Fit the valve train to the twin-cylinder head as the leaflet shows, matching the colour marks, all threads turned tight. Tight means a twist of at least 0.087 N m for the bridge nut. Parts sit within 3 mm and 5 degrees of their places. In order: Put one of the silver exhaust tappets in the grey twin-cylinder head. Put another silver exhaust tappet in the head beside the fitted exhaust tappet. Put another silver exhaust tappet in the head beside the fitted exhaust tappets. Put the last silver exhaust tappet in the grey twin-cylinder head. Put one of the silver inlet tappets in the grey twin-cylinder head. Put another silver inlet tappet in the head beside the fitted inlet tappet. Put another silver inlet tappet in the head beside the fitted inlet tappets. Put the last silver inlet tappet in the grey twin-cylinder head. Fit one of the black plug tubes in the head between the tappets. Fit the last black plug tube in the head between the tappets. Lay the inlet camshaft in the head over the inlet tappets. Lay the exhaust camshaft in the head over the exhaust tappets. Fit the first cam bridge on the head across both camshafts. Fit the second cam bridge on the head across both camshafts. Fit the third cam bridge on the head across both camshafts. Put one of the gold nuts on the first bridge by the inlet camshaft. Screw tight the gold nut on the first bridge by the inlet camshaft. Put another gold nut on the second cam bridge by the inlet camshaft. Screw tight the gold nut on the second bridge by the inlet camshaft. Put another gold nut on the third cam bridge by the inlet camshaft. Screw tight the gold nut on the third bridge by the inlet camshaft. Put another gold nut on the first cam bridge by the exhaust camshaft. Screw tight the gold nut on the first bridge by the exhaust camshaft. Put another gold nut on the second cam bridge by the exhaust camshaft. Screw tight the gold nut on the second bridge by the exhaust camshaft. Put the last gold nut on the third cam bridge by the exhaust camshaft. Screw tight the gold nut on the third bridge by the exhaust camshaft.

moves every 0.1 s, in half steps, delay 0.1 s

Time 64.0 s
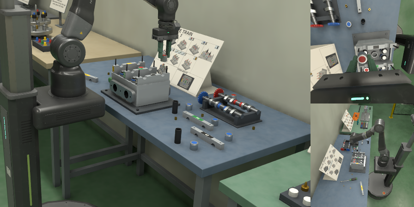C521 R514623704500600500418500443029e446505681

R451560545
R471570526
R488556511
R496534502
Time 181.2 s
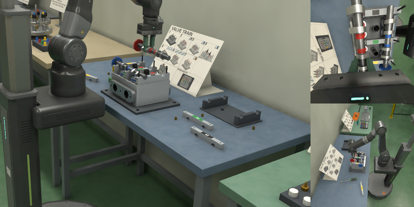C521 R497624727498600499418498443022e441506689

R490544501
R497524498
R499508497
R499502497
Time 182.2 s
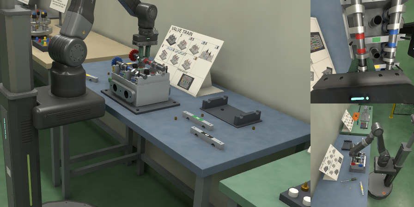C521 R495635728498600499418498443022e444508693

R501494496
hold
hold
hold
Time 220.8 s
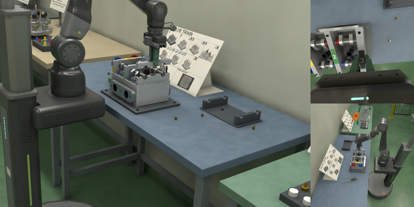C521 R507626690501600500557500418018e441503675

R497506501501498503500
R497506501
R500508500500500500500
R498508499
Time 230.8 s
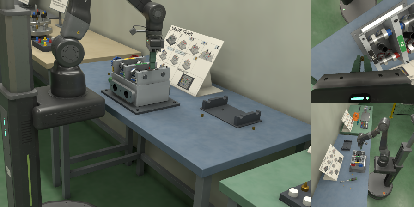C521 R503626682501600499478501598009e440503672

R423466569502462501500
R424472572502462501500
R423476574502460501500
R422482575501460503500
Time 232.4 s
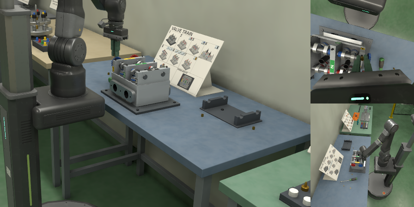C521 R462627720500600501419500559009e422501672

hold
hold
hold
R504500498
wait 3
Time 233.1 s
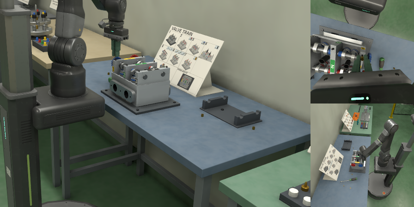C521 R463627720500600501419500559009e422501672

R501506498500498500500
R504512498
R503512499
R502510501
R500508500
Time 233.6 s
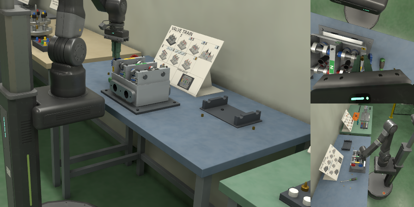C521 R463629720500600501418500558009e423501674

hold
R501508498
hold
hold
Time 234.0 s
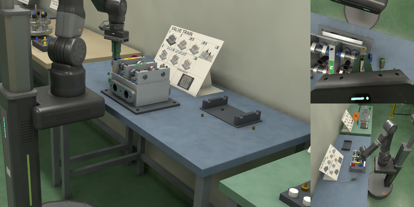C521 R463630720500600501418500558009e423501674

R500506500
R501504503
R499504502
R497504501
R497504498
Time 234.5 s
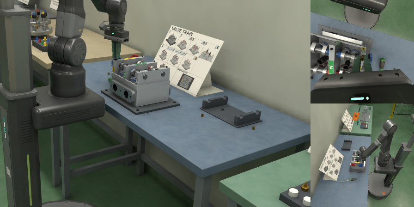C521 R463630720500600501418500558009e423501675

R498504496
R501504496
R503504495
R504504498
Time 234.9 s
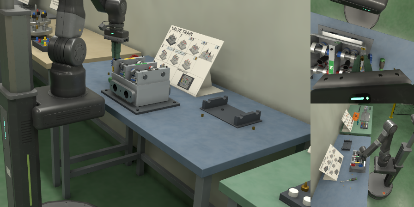C521 R463630720500600501418500558009e423501674

R503504499
R502506501
R500506500
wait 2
R497500501
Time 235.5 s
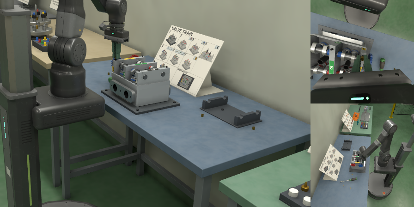C521 R463630720500600501418500558009e423501674

R494494501
R497496501
R500502500
R500508500
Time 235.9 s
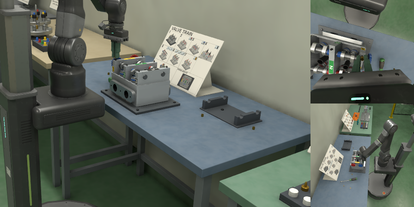C521 R463629720500600501418500558009e423501674

R500506500
hold
R500500500
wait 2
R500500500500548500500
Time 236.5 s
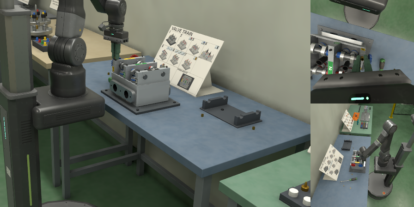C521 R463630720500600501418500558009e423501675

R500500500500598500500
R500500500500616500500
R501500498500616500500
R501500498500616500500
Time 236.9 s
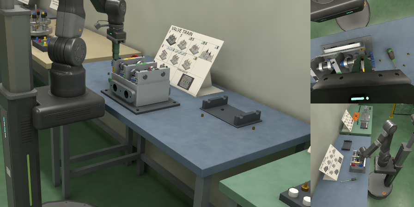C521 R463630721500600500473500596009e423501675

R501500498500616500500
R501500498500616500500
R502500497500616500500
R501500496500616500500
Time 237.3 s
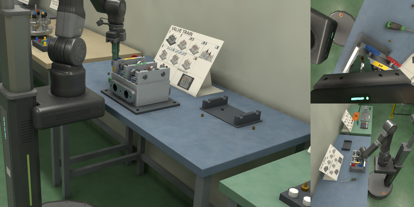C521 R463630721501600500556500583009e424501675

R501500496500616500500
R501500496500616500500
R501500496499616502500
R499500494499616502500
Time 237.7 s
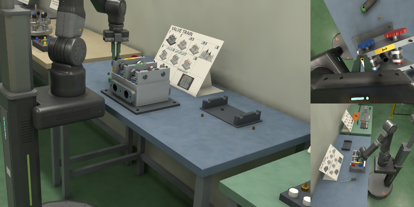C521 R463630721501600500598499522009e424501675

R499500494500616500500
R499500494500616500500
R498500496499616502500
R498500496499618502500
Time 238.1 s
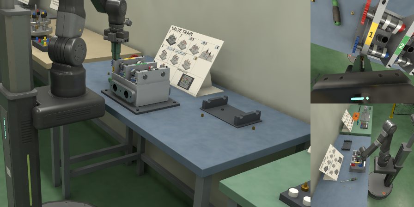C521 R463630721500600500580500440009e424501675

R498500496500618500500
R498500496500616500500
R497500498499616502500
R497500498499616502500
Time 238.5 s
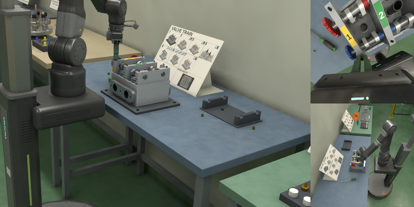C521 R463630721500600500505500400009e424501675

R497500498500616500500
R497500498500616500500
R497500498502608501508
R498500499502570501500
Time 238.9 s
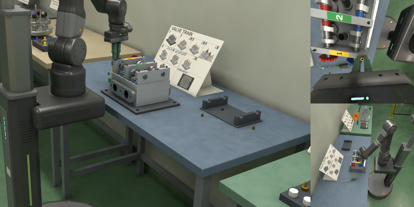C521 R463631720500600500427500432009e424501675

R498500499500530500500
hold
hold
hold
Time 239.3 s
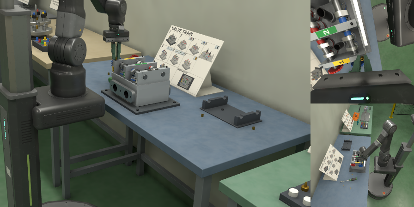C521 R463631720500600500409500459011e424501675

hold
hold
hold
R500500500500454500500
R500500500500408500500
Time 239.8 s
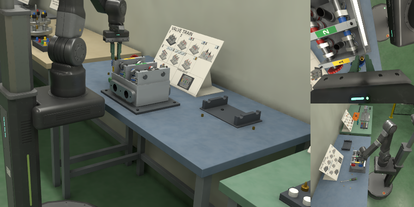C521 R463631720500600500411500455017e424501675

R500500500500390500500
R498498499500390500500
R498498499499388502500
R500500500499388502500
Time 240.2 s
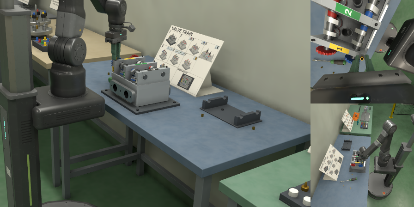C521 R463631720500600500461500408017e424501675

R502500501500390500500
R501500498500390500500
R499500497500388500500
R500500500500388500500
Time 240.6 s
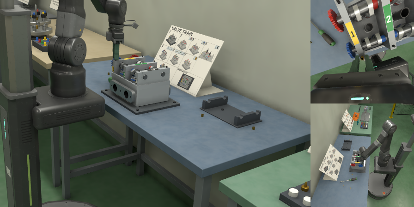C521 R463631720500600499551500414017e424501676

R500500500500390500500
R500500500500390500500
R501500498500388500500
R501500498500388500500
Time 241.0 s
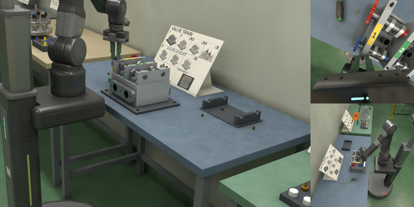C521 R463631721500600499595500470017e424501676

R500500500500390500500
R500498500500390500500
R500498500500388500500
R500500500500388500500
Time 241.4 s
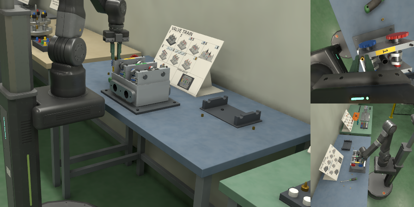C521 R463631721500600500587500550017e424501676

R500500500500390500500
R501500498500390500500
R501500498500390500500
R500500500500390500500
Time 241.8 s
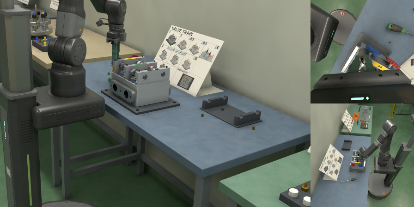C521 R463631721500600500521500598017e424501676

R500500500500388500500
R500498500500392500490
R498498499500408500500
R498500499500428500500
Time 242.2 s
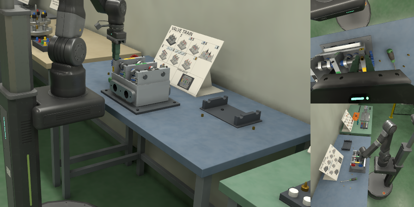C521 R463630721501600500436500577017e424501675

R501500498500460500500
R501500498502486501500
hold
hold
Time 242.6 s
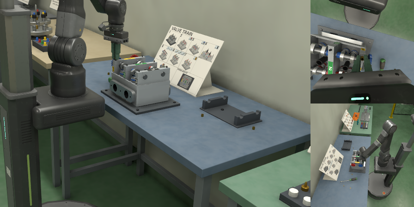C521 R463631721500600501418500558010e424501675

R500500500500500500497
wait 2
R500500500500550500500
R500500500500598500500
R500500500500614500500
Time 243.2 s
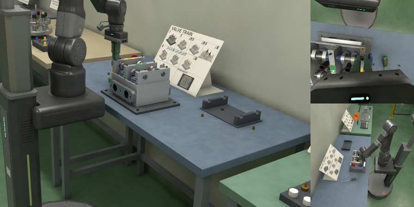C521 R463631721500600500444500583009e424501675

R500500500500616500500
R500500500500616500500
R500500500500616500500
R501500498500616500500
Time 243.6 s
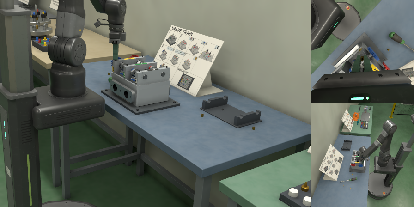C521 R463631721500600500516500599009e424501675

R501500498500616500500
R501500498500616500500
R501500498500616500500
R499500497500616500500
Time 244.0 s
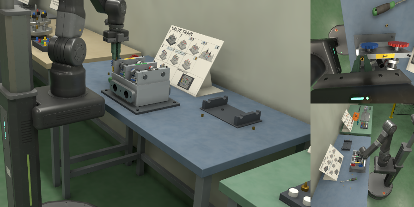C521 R463631721500600500585500552009e424501676

R499500497500616500500
R499500497500616500500
R499500497499616502500
R499500497499618502500
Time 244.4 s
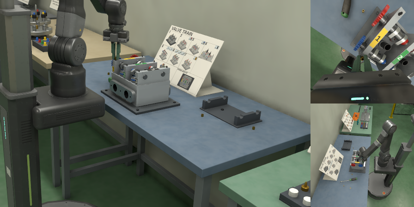C521 R463631721500600500595500468009e424501676

R498500499500618500500
R498500499500616500500
R498500499500616500500
R498500499500616500500
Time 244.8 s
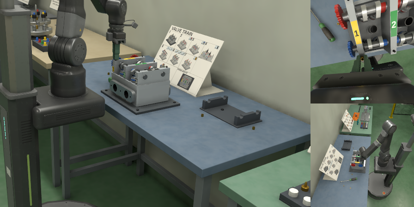C521 R463631721500600500537500407009e424501676

R498500499500616500500
R498500499500616500500
R498500499500616500500
R498500499500616500500
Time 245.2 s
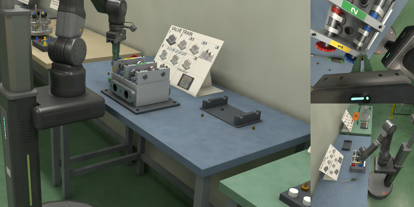C521 R463631721500600500453500412009e424501676

R498500499500608500508
R498500499500570500500
R497500501500528500500
hold
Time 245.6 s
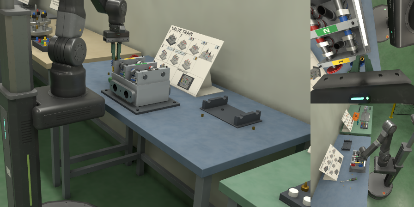C521 R463631720500600500409500457017e424501676

hold
R503498499502500501500
hold
hold
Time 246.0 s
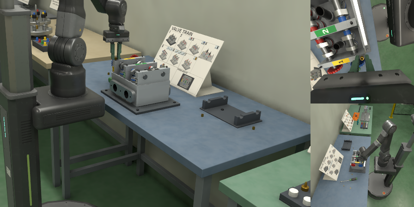C521 R463631721499600500409499459017e424501676

R498500499
hold
hold
hold
R500500500500454500500
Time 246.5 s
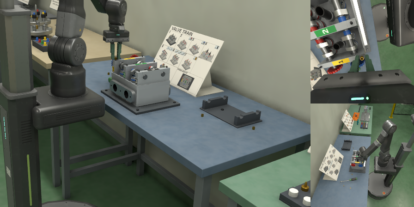C521 R463631721499600500409499458017e424501676

R500500500501408498500
R501500498501390498500
R501500498500390500500
R500500500500390500500
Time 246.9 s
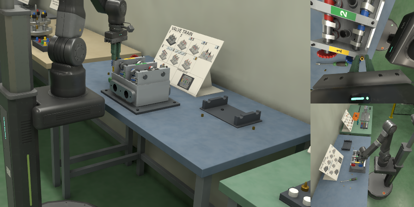C521 R463631721500600500462500408017e424501676

R500500500500390500500
R499498497500388500500
R501498498500388500500
R500500500500390500500
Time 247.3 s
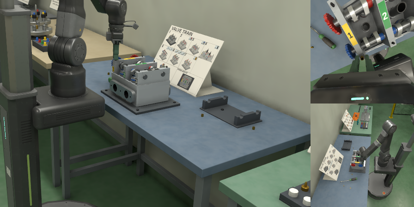C521 R463631721500600500542500409017e424501676

R500500500498390499500
R500500500500388500500
R498500499500388500500
R501500498500390500500
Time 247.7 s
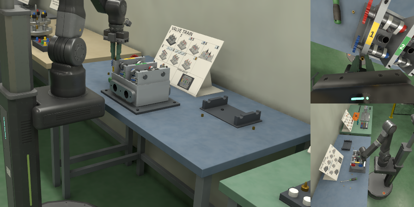C521 R463631721500600500592500461017e424501676

R501500498500390500500
R500500500500390500500
R500500500500388500500
R500498500500388500500
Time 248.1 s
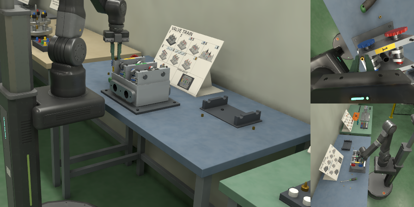C521 R463631721500600500586500550017e424501676

R501498498500390500500
R500500500500390500500
R500500500500388500500
R500500500500388500500
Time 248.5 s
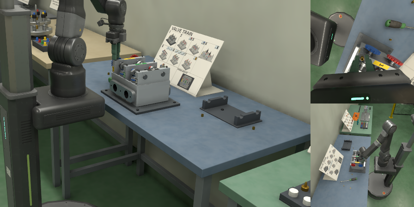C521 R463631721500600500521500598017e424501676

R499500497500390500500
R499500497500390500500
R500498500502392501490
R500500500502408501500
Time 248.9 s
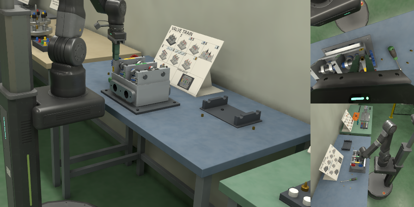C521 R463631721500600500443500582017e424501676

R500500500500428500500
R500500500500460500500
R500500500500486500500
hold
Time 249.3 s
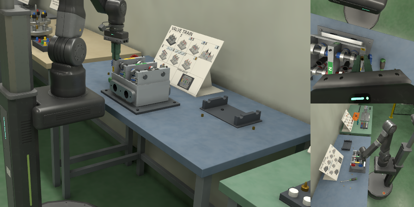C521 R463631721500600500419500558010e424501676

R500500500500500500497
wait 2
R500500500500550500500
R500500500500598500500
R500500500500614500500
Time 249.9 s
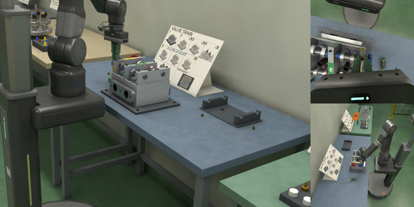C521 R463631721500600500427500569009e424501676

R500500500500616500500
R500500500500616500500
R500500500500616500500
R500500500500616500500
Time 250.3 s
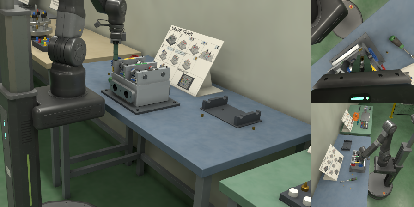C521 R463631721500600500505500600009e424501676

R500500500500616500500
R500500500498616499500
R499500497498616499500
R499500497500616500500
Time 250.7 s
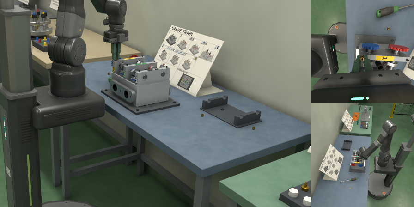C521 R463631721500600500579500561009e424501676

R498500499500616500500
R498500499500616500500
R498500499500616500500
R498500499500616500500
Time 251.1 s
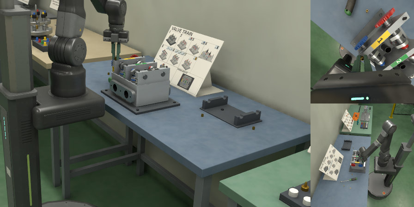C521 R463631721500600500595500468009e424501676

R498500499500616500500
R498500499500618500500
R498500499500618500500
R498500499500616500500
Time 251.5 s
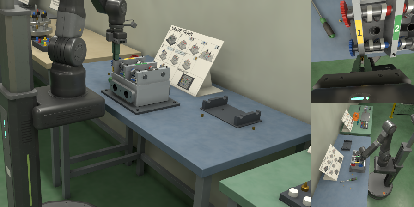C521 R463631721500600499536500407009e424501676

R498500499500616500500
R498500499500616500500
R498500499500616500500
R498500499500616500500
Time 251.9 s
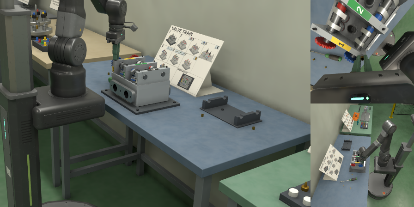C521 R463631721500600500462500407009e424501676

R498500499500608500508
R498500499500570500500
R498500499500528500500
hold
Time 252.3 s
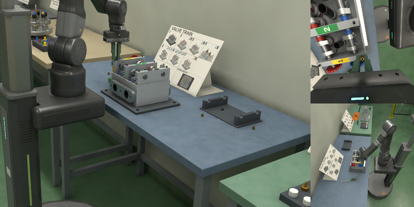C521 R463631721500600500410500456017e424501676

hold
R500498500500500500500
hold
hold
hold
